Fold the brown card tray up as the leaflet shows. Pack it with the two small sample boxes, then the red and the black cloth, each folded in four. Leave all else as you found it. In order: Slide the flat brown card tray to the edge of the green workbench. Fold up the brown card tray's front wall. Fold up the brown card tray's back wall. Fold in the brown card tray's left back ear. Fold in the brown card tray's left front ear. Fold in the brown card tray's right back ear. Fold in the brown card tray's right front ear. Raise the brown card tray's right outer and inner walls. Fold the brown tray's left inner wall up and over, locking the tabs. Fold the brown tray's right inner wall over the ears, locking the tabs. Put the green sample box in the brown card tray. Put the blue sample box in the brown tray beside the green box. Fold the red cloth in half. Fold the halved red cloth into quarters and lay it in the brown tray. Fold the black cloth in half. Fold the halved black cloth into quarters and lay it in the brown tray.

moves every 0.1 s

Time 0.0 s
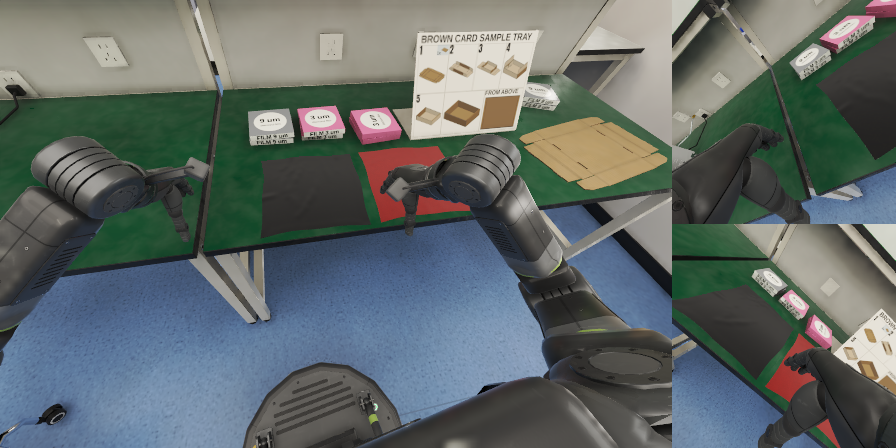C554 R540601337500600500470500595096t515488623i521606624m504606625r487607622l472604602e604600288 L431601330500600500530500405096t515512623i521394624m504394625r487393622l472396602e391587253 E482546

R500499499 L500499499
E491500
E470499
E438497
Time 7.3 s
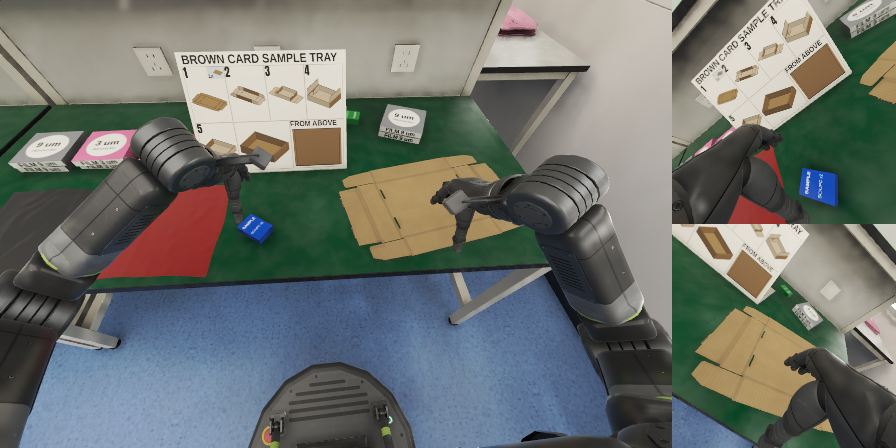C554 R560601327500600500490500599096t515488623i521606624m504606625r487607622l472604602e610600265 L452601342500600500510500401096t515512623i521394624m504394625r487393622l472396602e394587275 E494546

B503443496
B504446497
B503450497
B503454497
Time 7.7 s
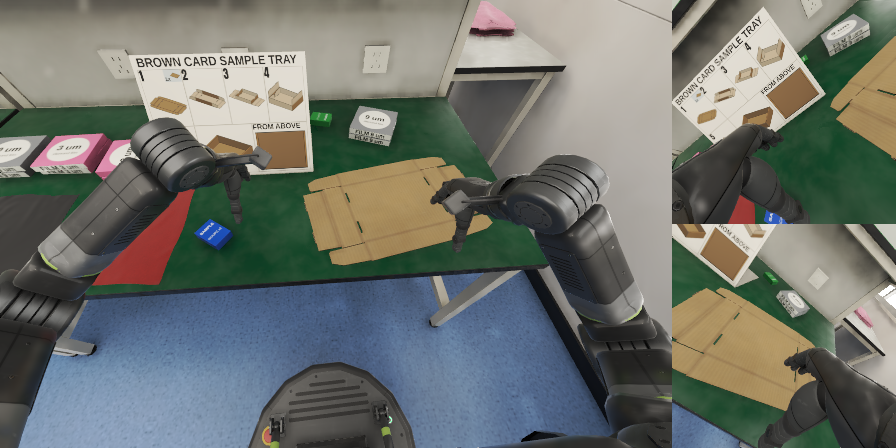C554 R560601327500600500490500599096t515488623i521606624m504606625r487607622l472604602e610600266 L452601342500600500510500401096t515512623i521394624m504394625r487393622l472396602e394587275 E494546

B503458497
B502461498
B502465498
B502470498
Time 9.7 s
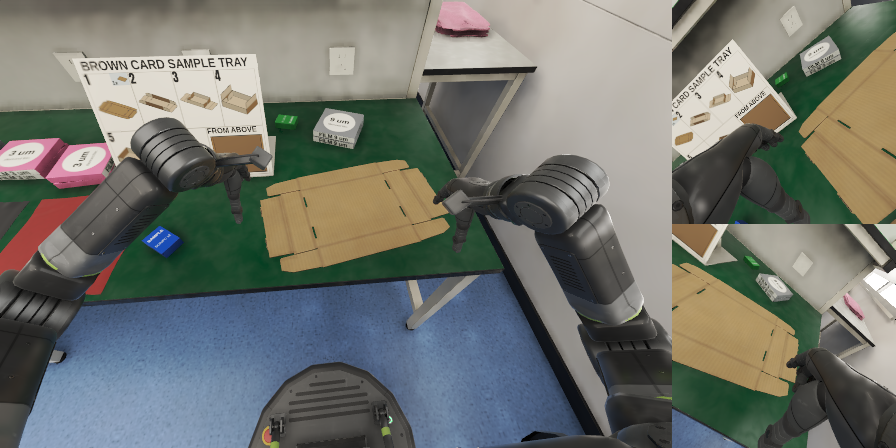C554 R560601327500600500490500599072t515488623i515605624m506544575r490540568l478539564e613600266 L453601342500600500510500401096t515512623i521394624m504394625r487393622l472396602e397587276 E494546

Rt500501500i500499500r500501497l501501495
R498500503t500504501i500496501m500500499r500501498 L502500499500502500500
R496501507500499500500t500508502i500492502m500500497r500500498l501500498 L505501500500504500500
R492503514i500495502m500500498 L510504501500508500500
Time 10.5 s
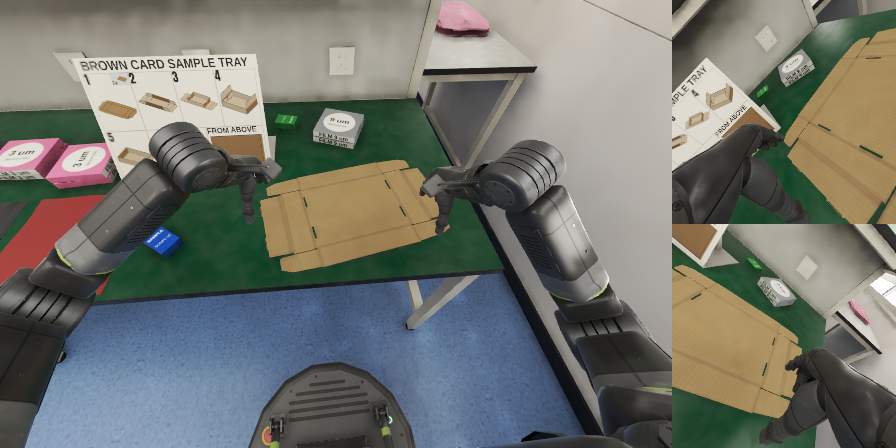C554 R555604338500600500487500599062t515494625i515600626m506544574r490540566l479539559e608601272 L461604344499600500490500401096t515512623i521394624m504394625r487393622l472396602e400588277 E494546

R487506524500498500500t500510502i500491502m500500498r500500499l500500499 L518506502501514499500
R487506524501498500500t500502500i500499500m501500500r499500500l500500501 L517506502500514499500
R487505524501498500500t500502499i500500499m500500501l500500501 L518506503500514499500
R488505524i500502498m500500501r500500501 L518506503500513500500
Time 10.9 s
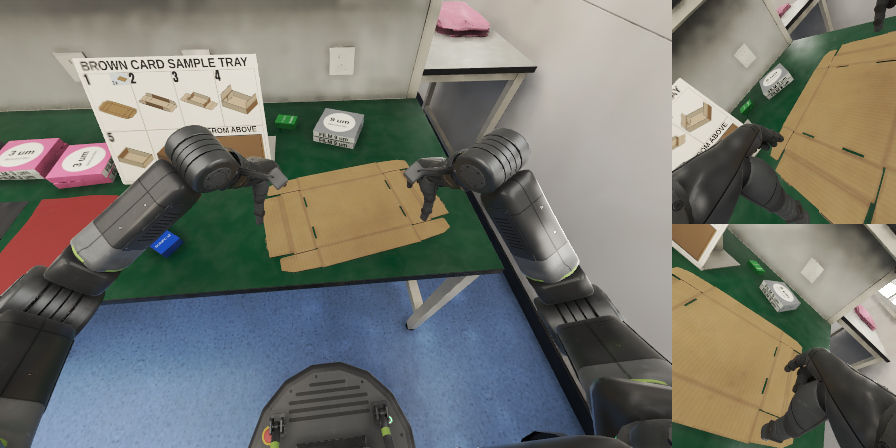C554 R550607348500600499484501599056t516499625i515596626m506544574r490540566l479539560e602602278 L468607345500600500471500404096t515512623i521394624m504394625r487393622l472396602e402589278 E494546

R488505524501498500500t500502499i500498499 L518506502500513500500
R488506524t499504500i499496500 L517506502500513500500
R488506524501498500500t500505501i500494501 L517506502501513500500
R488505524t500515501i500485501m500500498r500501498l500500498 L517505503501513499500
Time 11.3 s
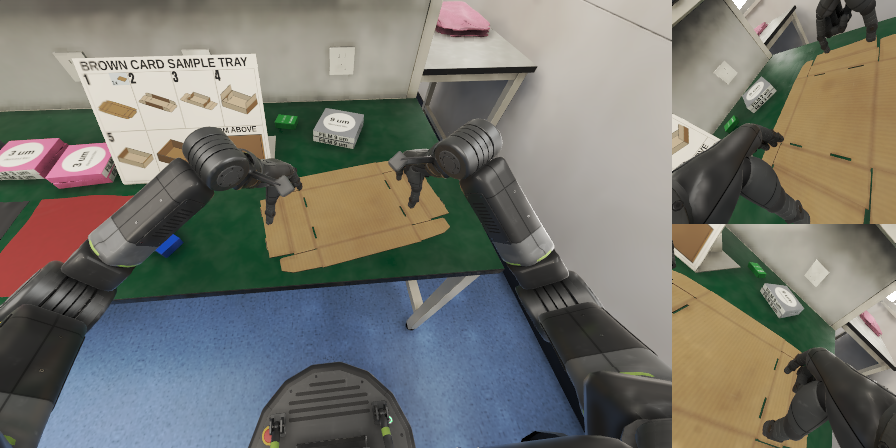C554 R545610358500600500482500598049t515504625i515591626m506544574r490540566l479539560e596601284 L475610346500600500455500411096t515512623i521394624m504394625r487393622l472396602e405589280 E494546

R488505524500498501500t500501500i500498500m500499500r500501500l501500500 L518506503500514499500
R488506524500498500500t500500495i500500495m500500501 L518506503500514500500
R488506524501498500500t500501495i500500497m500500501r500500501l500500501 L518506502500513500500
R487505524501498500500t500510500i500489500m500500498r500500498l500500498 L518506502500513500500
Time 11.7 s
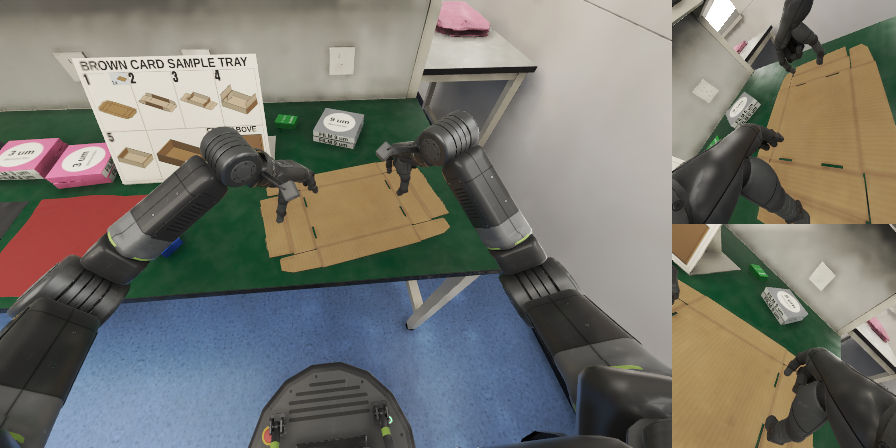C554 R541612368500600500479500598040t515509621i515585623m506544574r490541566l479539560e590600289 L482613348500600500439500421096t515512623i521394624m504394625r487393622l472396602e409590282 E494546

R488505524t500498499i500499495m501500500r500499500l499500500 L517506502500513500500
R488505524501498500500t500498494i500500492m500500501l500500501 L517506503500514500500
R488506524501498500500t500498491m500500501r500500501l500500501 L517506503500513499500
R488505524501498500500t500502491i500499492 L518506502501513499500
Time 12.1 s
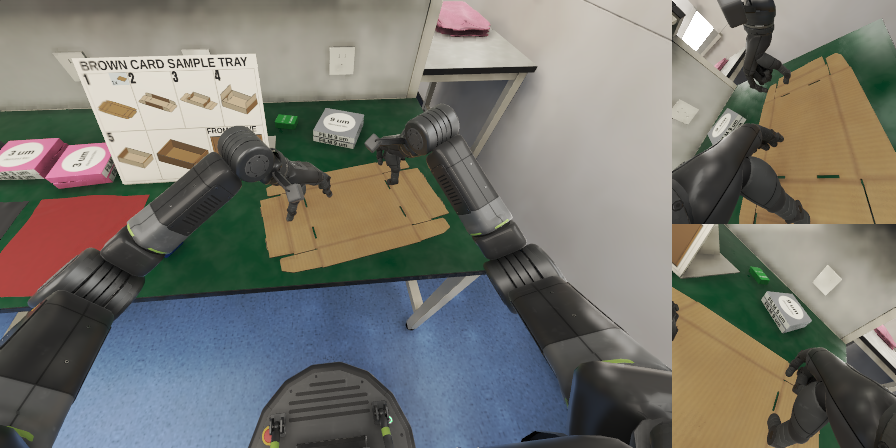C554 R536615377500600500476500597038t515510615i515583616m506543574r490540566l478539560e584598294 L489616349500600499425500433096t515512623i521394624m504394625r487393622l472396602e413589285 E494546

R487505523t500504492i500497493 L518506502501513499500
R487505523501498500500t501506493i501496493 L518505502500514500500
R488505524t500503499i500498500 L517506503500514500500
R488505524500498500500t500508498i501493498m500500498r500500498l501500498 L517506502500513500500
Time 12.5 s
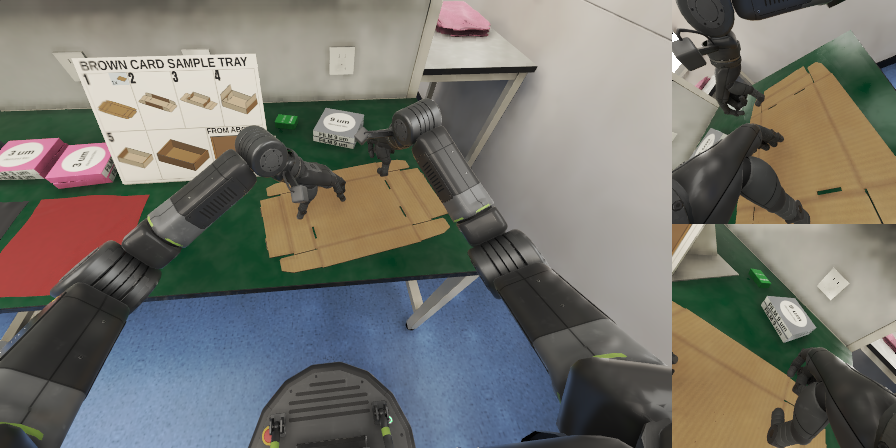C554 R531618387500600500474500597030t516516609i516578610m506543574r490540566l478539560e577594299 L496619350500600500414500449096t515512623i521394624m504394625r487393622l472396602e419589288 E494546

R488505524t500502498i500497499m499500500r499500500l501500500 L517506502500513500500
R488505524501498500500t500501497i500498498m500500501r500500501 L518505502500513500500
R488505524501498500500t500501499i500497500m500500501r500500501l500500501 L518506503500513500500
R489505521501498500500t501504500 L516505502501512499500
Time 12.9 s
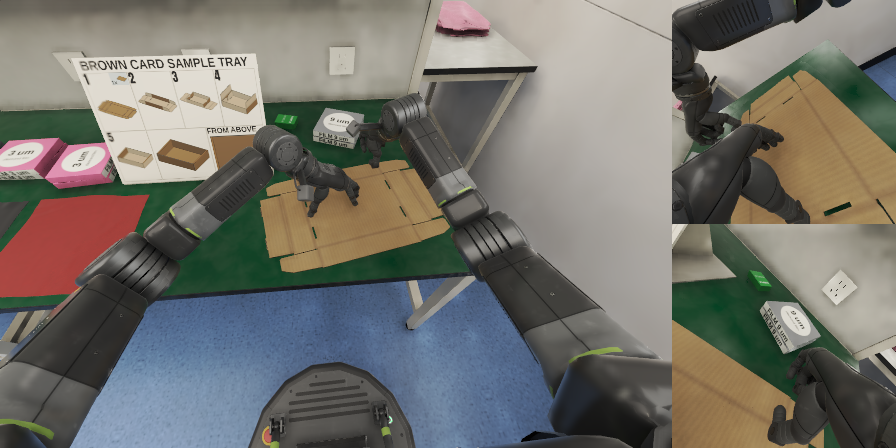C554 R526620397500600499472501596024t516519607i516573608m506543574r490540566l479539560e568589304 L503621352500600499407499464096t515512623i521394624m504394625r487393622l472396602e426588291 E494546

R491503516 L511504501501509499500
R495501508t500502499i500497499 L506501500500505500500
R498499503t499497500i500499500 L503499500500502500500
Rt500499500i500499500
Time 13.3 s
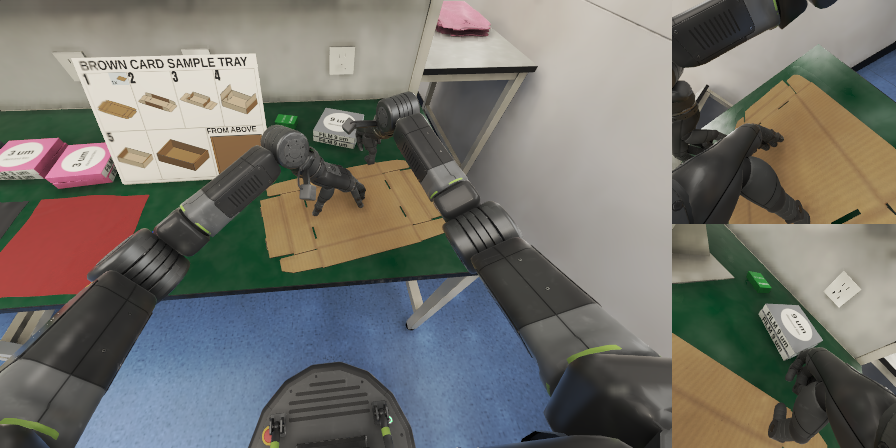C554 R525621400500600500471500596021t516521606i517570608m506543574r490540566l479539560e564585307 L505622352500600500404500471096t515512623i521394624m504394625r487393622l472396602e430588292 E494546

Rt501503499i501496498m500500498r500500499l500500499
Rt501503500i500501500m500501500r499500500l501500500
Ri500502500m500500501r500500501l501500500
Rm500500501r500500501
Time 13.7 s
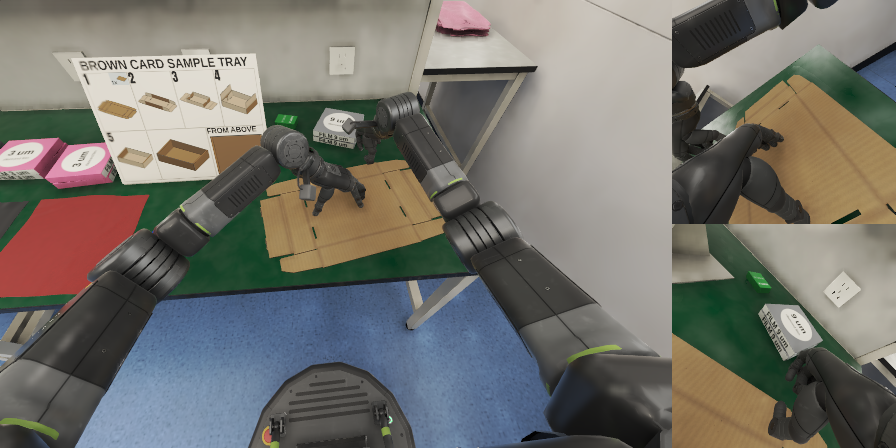C554 R525621401500600500471500596019t517523606i517571607m506544574r490540566l479539560e564585307 L505622352500600500404500471096t515512623i521394624m504394625r487393622l472396602e430588292 E494546

R500497498 L499499498
R500497497 L499498498
hold
hold
hold
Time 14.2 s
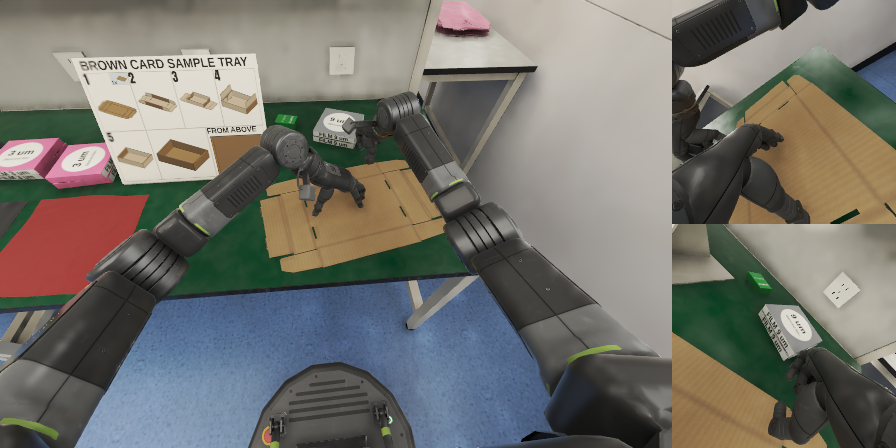C554 R525621400500600500471500596019t517523606i517571607m506544574r490540566l479539560e564586307 L505622352500600500404500471096t515512623i521394624m504394625r487393622l472396602e429588292 E494546

L500500499
L500504499
L500509499
L500510499
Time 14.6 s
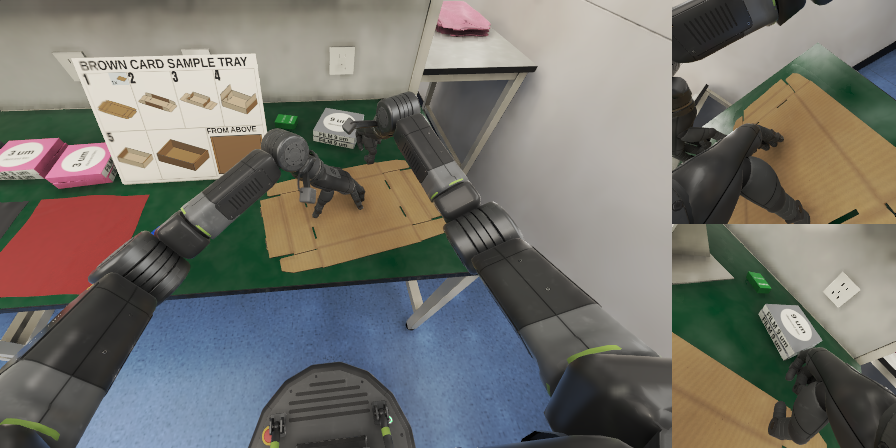C554 R525621400500600500471500596019t517523606i517571607m506544574r490540566l479539560e564586307 L505625352500600500404500471096t515512623i521394624m504394625r487393622l472396602e430588292 E494546

L500510499
L500508499
L499508499
hold
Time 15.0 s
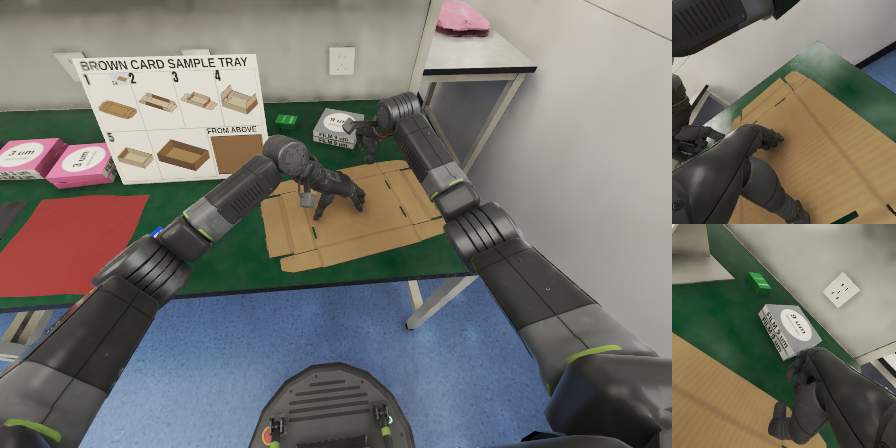C554 R525621400500600500471500596019t517523606i517571607m506544574r490540566l479539560e564586307 L506627352501600501404501471096t515512623i521394624m504394625r487393622l472396602e430590291 E494546

hold
hold
L499504499
hold
hold
Lm499499501
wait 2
Lm499499501
R500502499499500500500 L499503499
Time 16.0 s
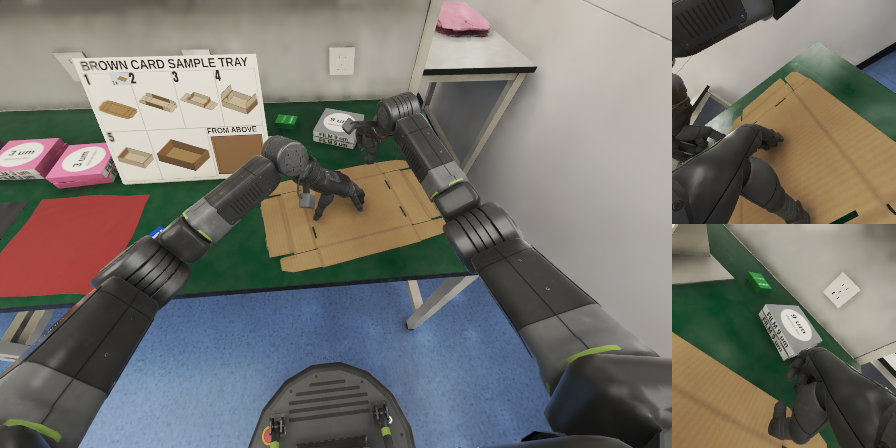C554 R525621400500600500471500596019t517523606i517571607m506544574r490540566l479539560e564586307 L505627353502600501404502471096t515512623i521394624m504394625r487393622l472396602e430590291 E494546

R500504499
R500505499498500500500
R500505499 Lm499498501
R500505499498500499500
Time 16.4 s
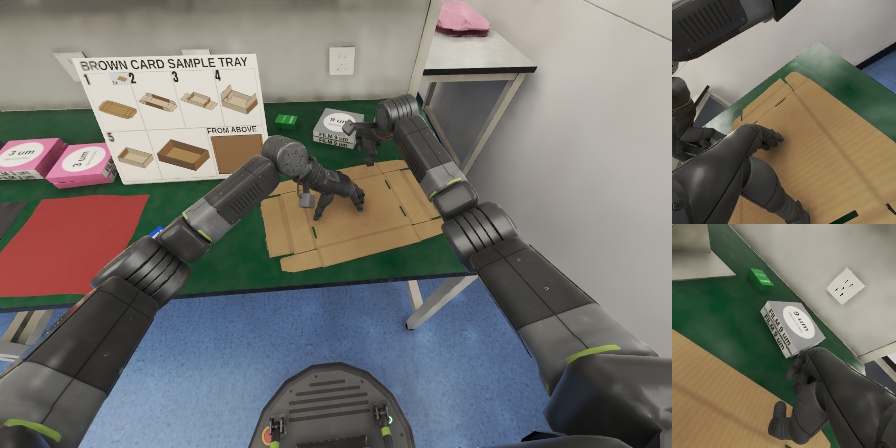C554 R525623400500600498471502596019t517523606i517571607m506544574r490540566l479539560e563585307 L505627352502600501404502471096t515512623i521394624m504394625r487393622l472396602e430590291 E494546

R500505499
R500505499498499499500
R501505499
R501504499498500500500
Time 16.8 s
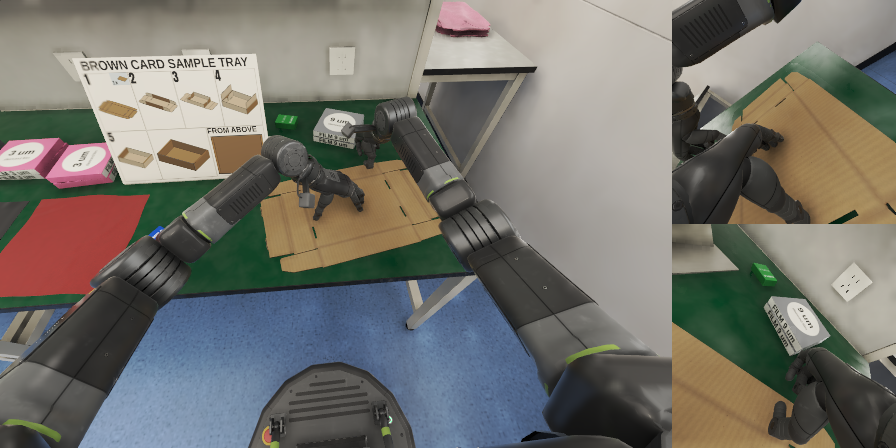C554 R525626400502600496470505595019t517523606i517571607m506544574r490540566l479539560e562585308 L505627352502600501404502471096t515512623i521394624m504394626r487393622l472396602e430590291 E494546

R501505499
R500505499498500499500 Lm499498500
R500505499498500499500
R500504499
